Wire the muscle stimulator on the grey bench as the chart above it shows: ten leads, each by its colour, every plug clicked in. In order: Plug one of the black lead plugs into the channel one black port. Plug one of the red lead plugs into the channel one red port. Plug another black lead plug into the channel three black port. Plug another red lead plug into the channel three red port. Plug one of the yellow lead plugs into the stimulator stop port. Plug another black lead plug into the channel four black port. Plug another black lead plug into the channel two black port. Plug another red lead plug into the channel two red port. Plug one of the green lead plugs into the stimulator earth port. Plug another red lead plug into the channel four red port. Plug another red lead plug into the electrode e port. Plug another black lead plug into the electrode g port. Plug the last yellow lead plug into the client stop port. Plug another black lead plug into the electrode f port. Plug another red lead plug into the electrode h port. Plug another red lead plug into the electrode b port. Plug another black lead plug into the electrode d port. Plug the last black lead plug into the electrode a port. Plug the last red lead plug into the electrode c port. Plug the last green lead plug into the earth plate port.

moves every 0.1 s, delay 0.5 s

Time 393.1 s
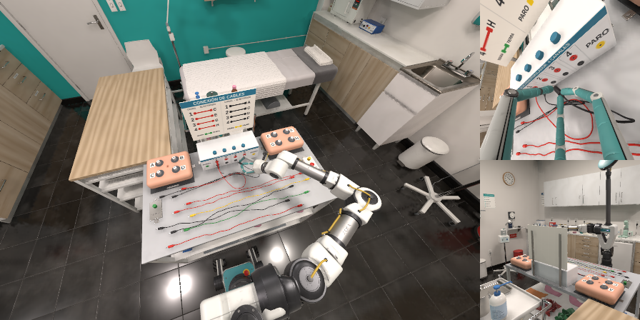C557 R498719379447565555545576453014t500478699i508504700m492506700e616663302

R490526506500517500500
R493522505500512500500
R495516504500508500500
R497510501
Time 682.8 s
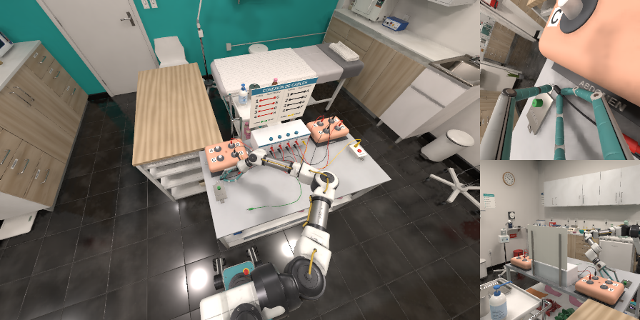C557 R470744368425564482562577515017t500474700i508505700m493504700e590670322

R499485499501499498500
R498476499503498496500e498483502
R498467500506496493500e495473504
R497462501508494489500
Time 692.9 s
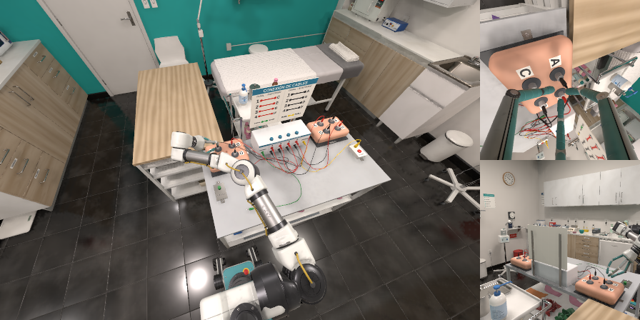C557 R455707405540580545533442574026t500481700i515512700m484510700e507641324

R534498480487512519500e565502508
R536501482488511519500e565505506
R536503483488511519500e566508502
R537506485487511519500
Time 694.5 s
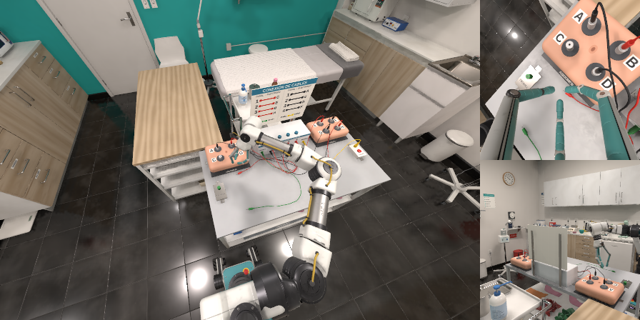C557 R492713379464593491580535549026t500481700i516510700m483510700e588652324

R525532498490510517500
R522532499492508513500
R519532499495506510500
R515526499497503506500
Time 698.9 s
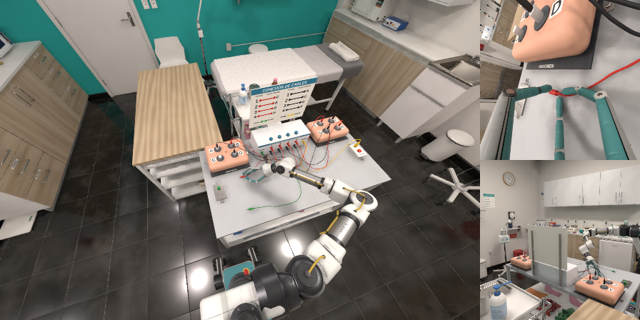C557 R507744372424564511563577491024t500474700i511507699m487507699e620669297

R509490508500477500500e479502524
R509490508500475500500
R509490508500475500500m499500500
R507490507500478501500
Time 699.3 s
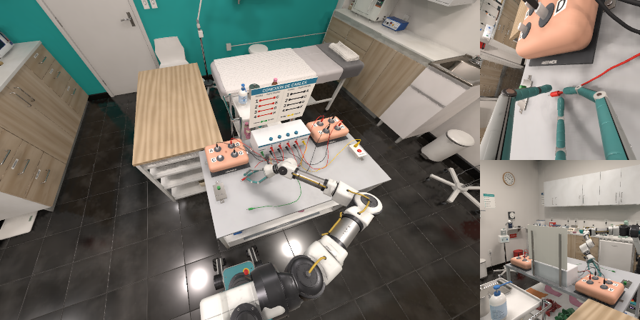C557 R509741370424564508564576494023t500474700i512507700m489508700e620668297

R506492505500482501500
R504494502500488500500
hold
hold
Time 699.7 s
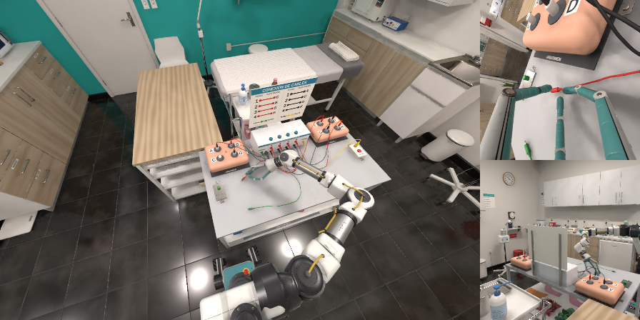C557 R512739372425565489564576510022t500474700i512506700m489507699e613669305

hold
hold
R496500499500497500500
R492502499500493500500
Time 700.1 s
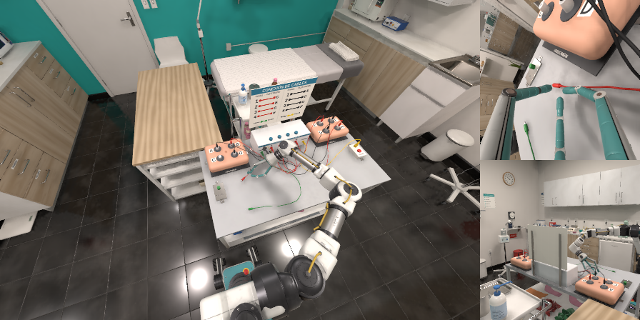C557 R514737373427564475560577522023t500474700i512506700m489507700e607670310

R486504498500487500500
R480506498500482500500
R477506498500479500500
R476507497500478499500
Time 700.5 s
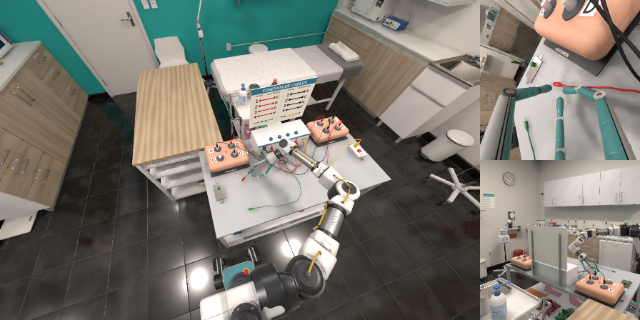C557 R514737373428564474560577523023t500474700i512506700m489507700e606670311

R479507497500480499500
R483508496500484499500
R489508497500490500500
R494509497e482503507
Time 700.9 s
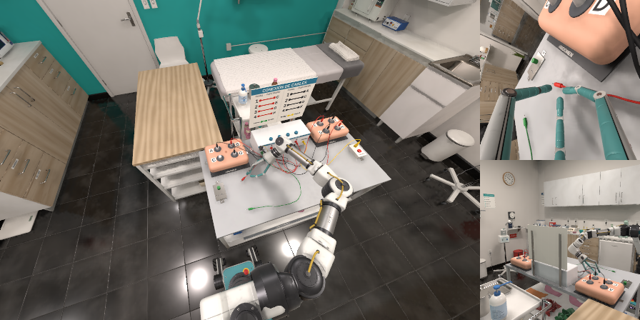C557 R510739372433564463556577531023t500474700i512506700m489507700e596672318

R497507497e490502504
R498505497
R499503498
hold
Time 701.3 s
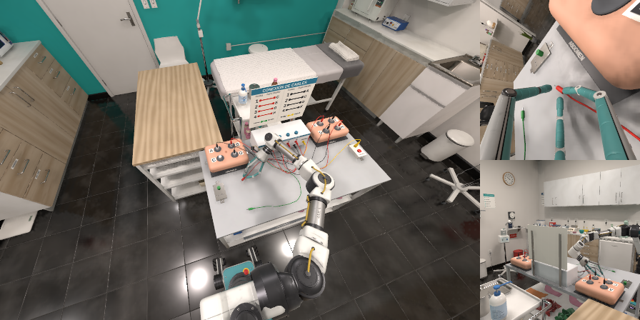C557 R505742370442564449548577542023t500474700i512506700m489507700e583675325

hold
hold
Ri496498500m503499501
Ri497499501
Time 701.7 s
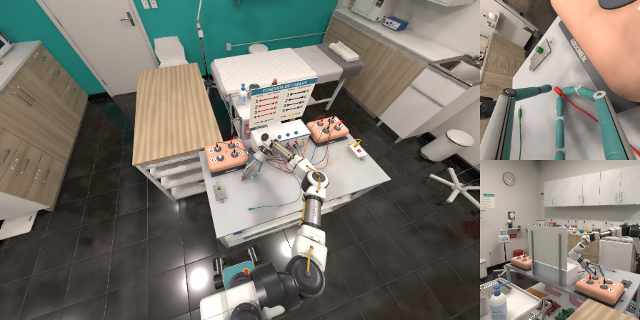C557 R504744370444564448547577544023t500474700i512506700m489507700e582675326

Ri496499501m504499501
Ri495498499m504499500
Ri493497498m505499499
Ri492497497m507498498
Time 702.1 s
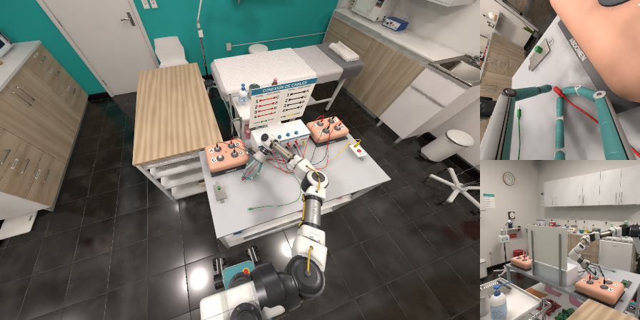C557 R504745370444564448547577544023t500474700i512506700m489506699e582675326

Ri492498497m509498497
Ri492499497
Ri492500497m509499497
Ri491501498
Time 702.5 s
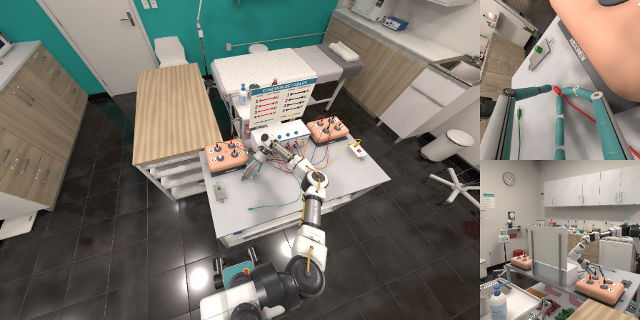C557 R504745370444564448547577543018t500474700i508504701m491505701e582675326

hold
hold
R499497499
R499493499
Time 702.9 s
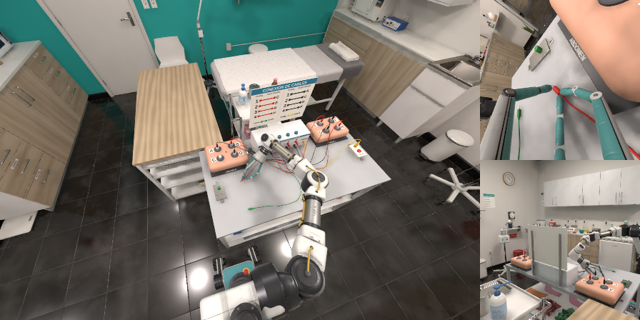C557 R504745370444564448547577543016t500474700i507503700m492504701e582675326

R496484499502499498500
R492475499505499496500
R487466500509498493500
R483462501513497490500
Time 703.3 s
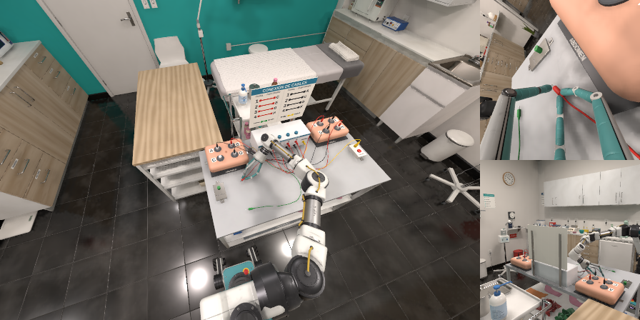C557 R504745370444564448547577543017t500474700i507504700m492505701e582675326

R484465501513497490500
R487473500512498492500
R492484499508499495500
hold
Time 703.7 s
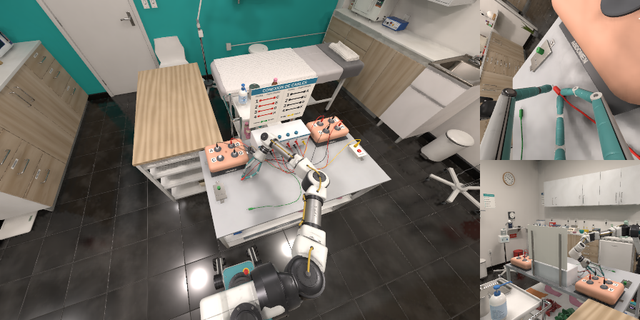C557 R503740370446567450549574546017t500474700i507504700m492505701e583671325

hold
R499498499
hold
hold
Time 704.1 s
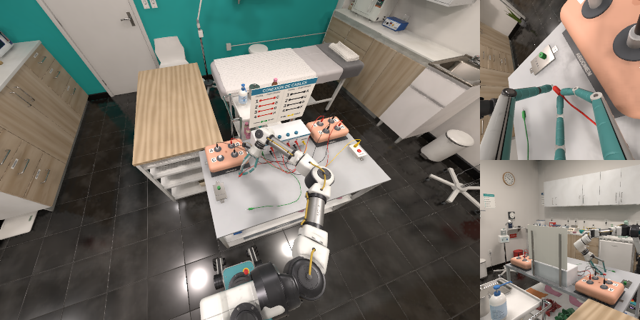C557 R499731372454579458554562557017t500474700i507504700m492505701e584664326

R498495499502499498500
R495491500504499496500
R490483500508498493500e494484503
R485477501513497490500e491477504
R482472502516496487500
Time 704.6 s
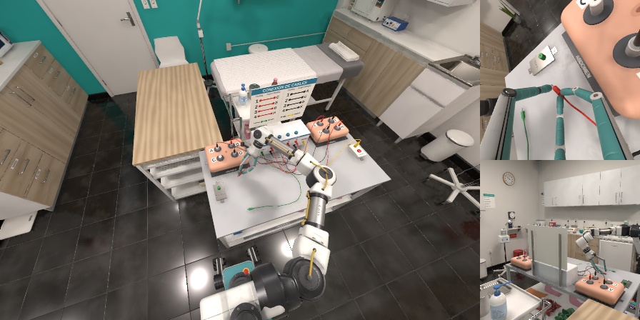C557 R498730372456580460555560559017t500474700i507504700m492505701e584664326

R479469502518496486500
R477469503519496485500
R476469504520496485500
R476470504520496485500
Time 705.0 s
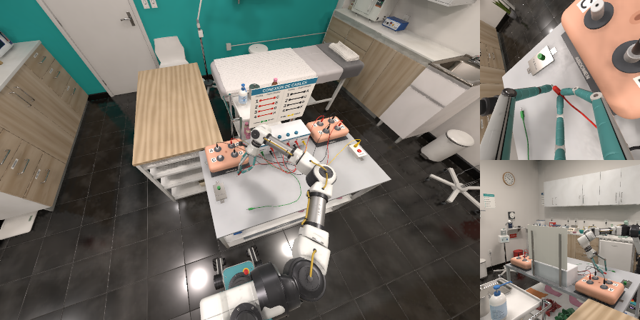C557 R496726372462586465557552564017t500474700i507504700m492505701e583659326

R475470505520496485500
R474472505520496485500
R474473506520495485500
R473475507520495485500e463476503
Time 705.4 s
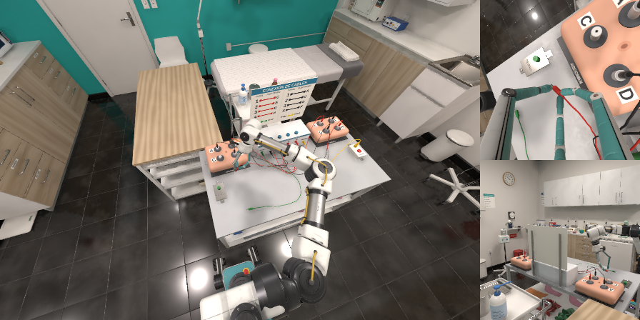C557 R490717375478596483560527575017t500474700i507504700m492505701e577650328

R472477508520496485500e460477502
R471479509520496485500e457478501
R470483510520496485500
R470487512520496485500
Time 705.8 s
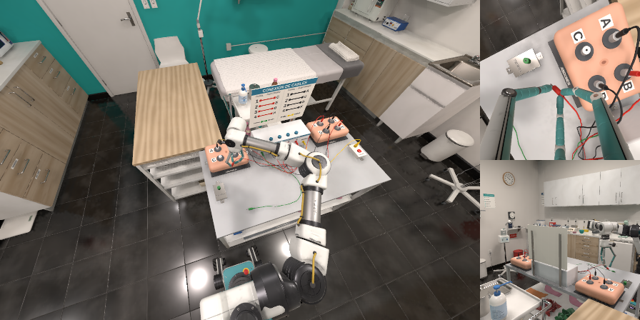C557 R484709379495600504559500581017t500474700i507504700m492505701e567641329

R470492514520496486500
R470500514519496486500
R472508515519496486500
R476517515516496488500
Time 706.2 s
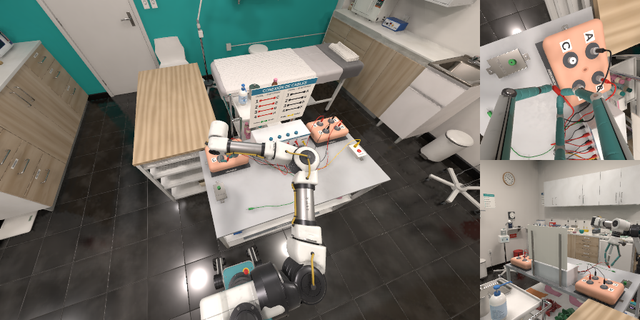C557 R476702383511596526552472581017t500474700i507504700m492505701e554634330

R481523513513496490500
R487521510e478512500
R492517506505499497500
R496509503
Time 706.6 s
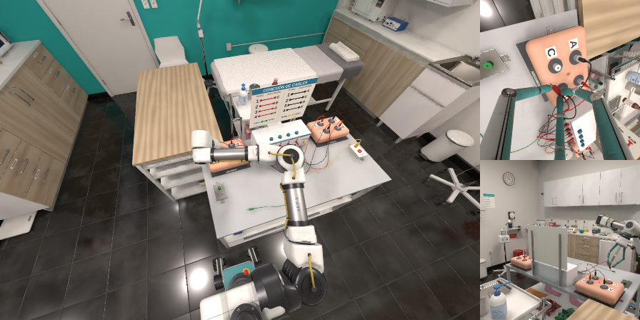C557 R468700390524585546543448574017t500474700i507504700m492505701e539632329

hold
hold
hold
hold
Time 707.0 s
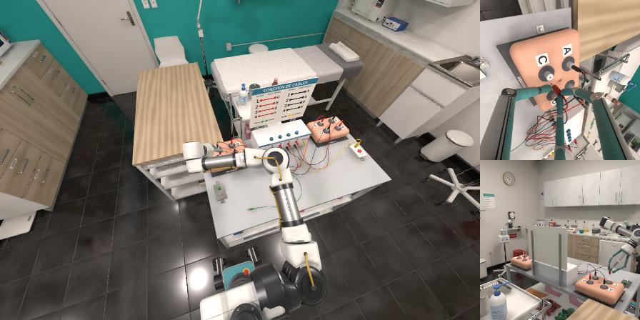C557 R464707395530577556535437569017t500474700i507505700m491505701e530636329

R498500498502499498500
R496501497504500495500
R494503496506500493500
R493504496506500492500
R495505497505500494500
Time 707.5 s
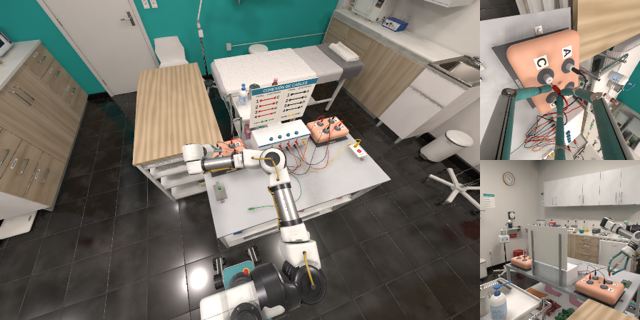C557 R463709396530577557535436568017t500474700i507505700m491505701e529637330

R498506498
R500505499
R502505500
R502504501
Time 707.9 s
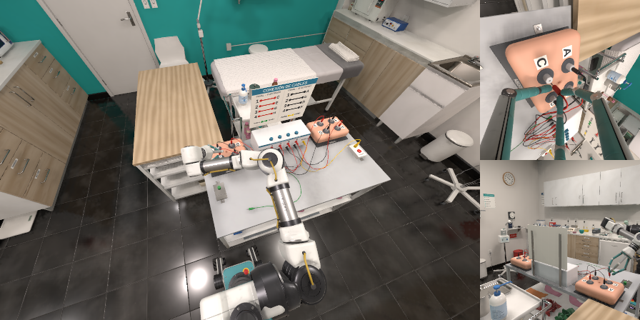C557 R462709395533573560532431565017t500474700i507505700m491505701e525638329

R503504501
R502504500
R501504499
R499504499
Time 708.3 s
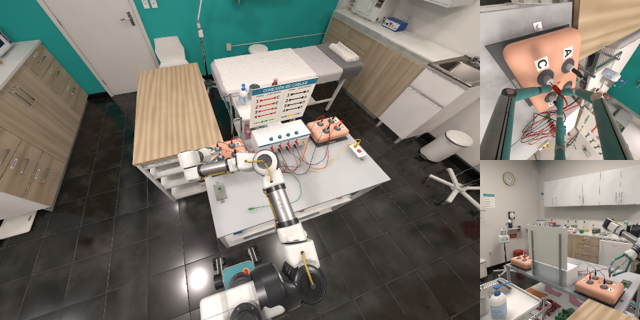C557 R462711395536569563529428563017t500474700i507505700m491505701e523639329

R498505498
hold
hold
hold
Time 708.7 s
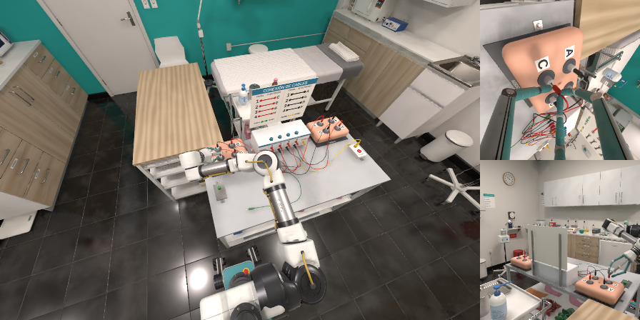C557 R463713396536569563529428563017t500474700i507505700m491505701e524640329

R500503499
R499505499
R499507498
R498509497
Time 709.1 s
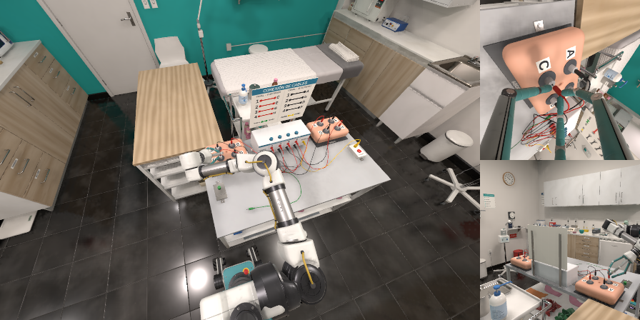C557 R462714396536569563529428563019t500474700i506507700m491507701e523641330

R498509496
R498510496
R498512496i495496499m510494497
R498513496i495495498m506495498e496504500
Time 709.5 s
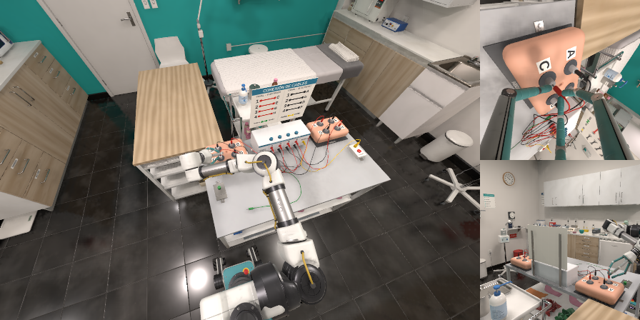C557 R462715396536569563529428563019t500474700i506507700m491507701e523642330

R499513496i495493498m505493498e498503500
R499513496i495491498e498506501
Re499505501
R499509497
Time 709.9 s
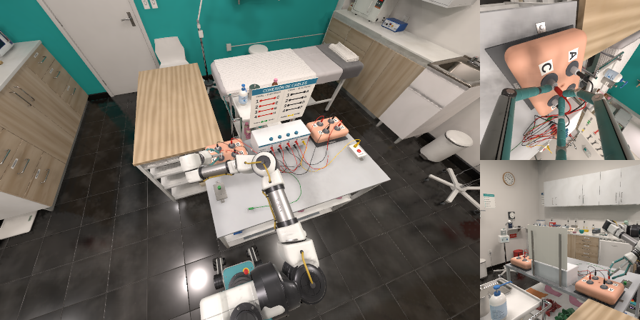C557 R462716396536568563529427562023t500474700i506511701m491511701e522643330

hold
hold
hold
R500507499i498495499m503495499
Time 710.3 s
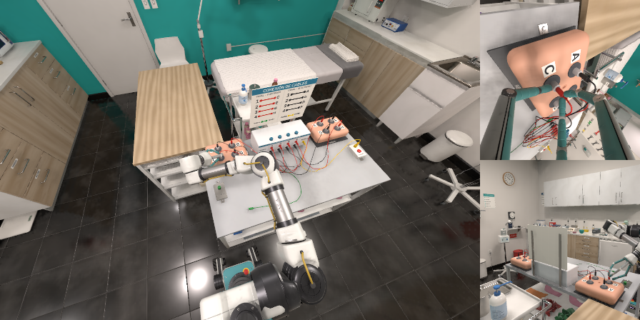C557 R462718395536568564529427562025t500474700i506513701m490512701e521643330

R500505499i500499500m500499500
R501501500t500499500i501500500m499500500
R502497502m499499500
R502492501t500501500i501498500
R500487499t500502500
R498482493499500501500t500503500
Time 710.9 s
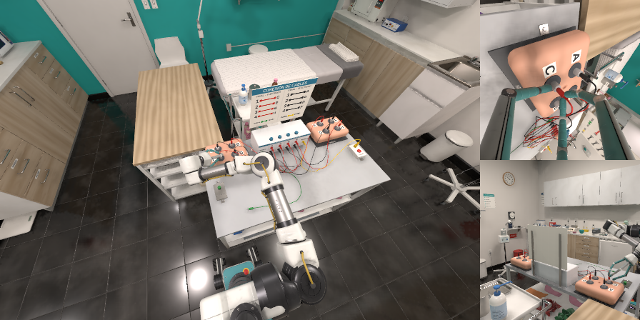C557 R461718395536568564529427562028t500474700i506515701m490515701e521643330

R495478486499501502500t500504500
R495475476496502505500t500504500i503499500m497499499
R498474468494504508500t500504500i508499499m494499499e514484499
R504475463491507513500i508498499m495498499e525484501
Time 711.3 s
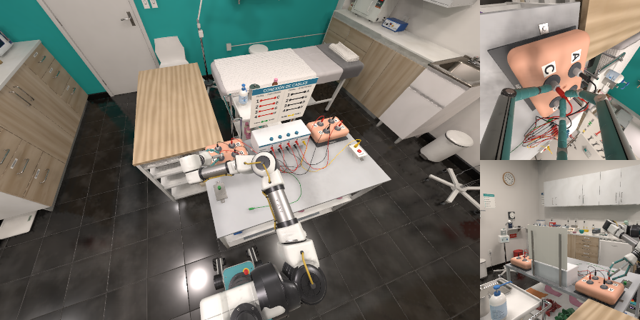C557 R462716394536569563529428563027t500474700i508514701m489514701e523641329

R510477459488508516500i506498499m497498499e535484502
R518481459486509518500i502498500m499498499
R524486460485509518500
R529489462485510519500i500499500m500499500
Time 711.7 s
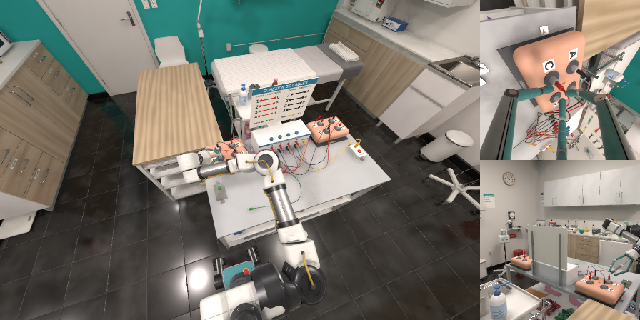C557 R461710388534573560533432565025t500479700i511513700m486513701e525637329

R532492463485510519500
R534496464485510519500
R536499466485510519500
R537501467485510519500e570515490
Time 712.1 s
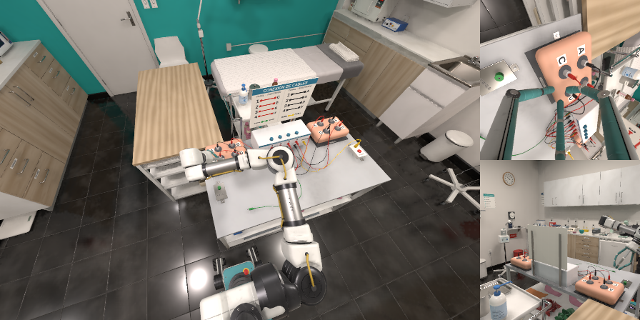C557 R465704374523586546551449569027t500480700i517511700m483510700e539632329

R538503468485510519500e573518485
R539506468485510519500e572520480
R539508469485509519500
R540510470485509519500
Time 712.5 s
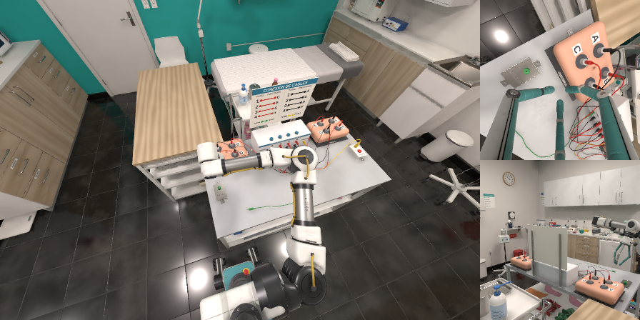C557 R475703362508595529567473569027t500480700i517510700m483510700e561635329

R540512471485509519500
R540515472485510519500
R539517473485510519500
R539519473485509519500
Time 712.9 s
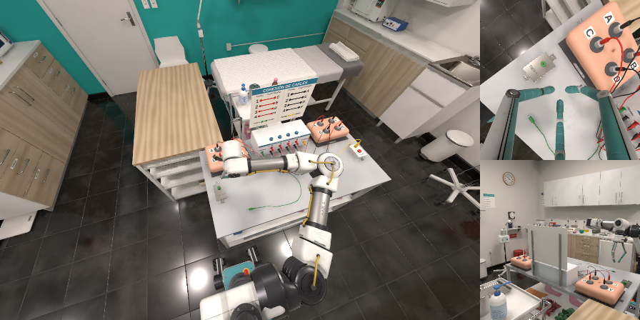C557 R486705351488598513577500563027t500480700i517510700m483510700e584641324

R539521474486509519500
R538524474486509519500
R537526475486510519500
R536528476485510519500
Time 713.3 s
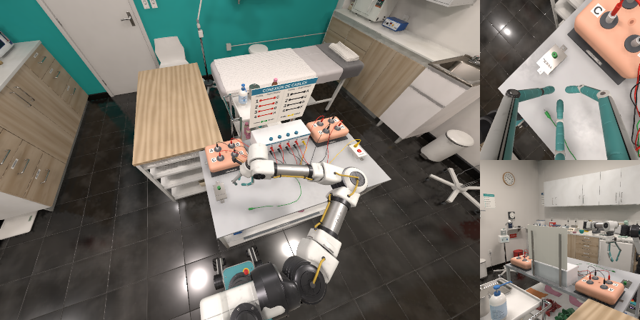C557 R498710341468595500581528552027t500480700i517510700m483510700e607651311

R535530478486509519500
R533532479487509517500
R531534481489508515500
R527533482491506511500
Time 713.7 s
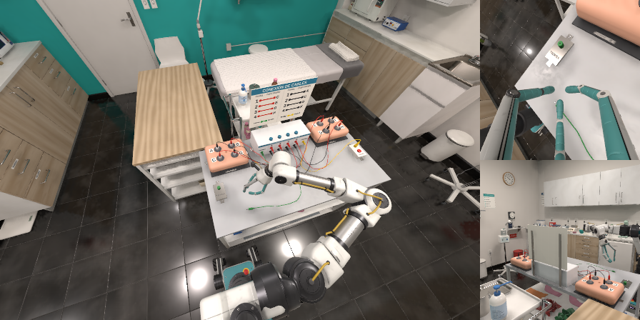C557 R509717333447584489576552538027t500480700i517510700m483510700e625658292

R523531484494503507500
R517525488
R511517491
R506510494500500500500
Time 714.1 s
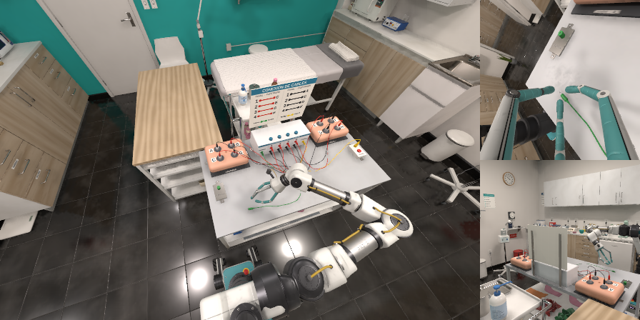C557 R519727326430570484567571521027t500480700i517510700m483510700e634661274

hold
hold
hold
hold
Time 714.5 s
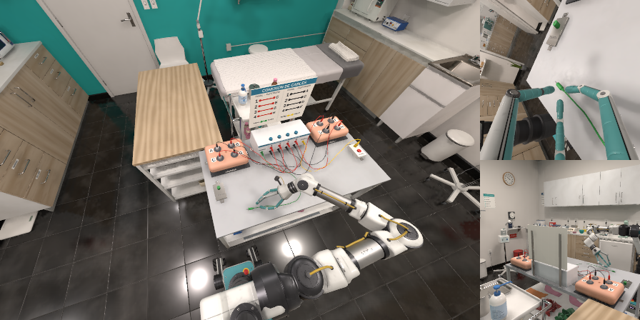C557 R525736322425564482563577515027t500480700i517510700m483510700e636662268

Rt500496500i496497500m504498500
hold
Rt500496500i496497500m504497500
Rt500496500m503498500
Rt500497500
Ri499500500
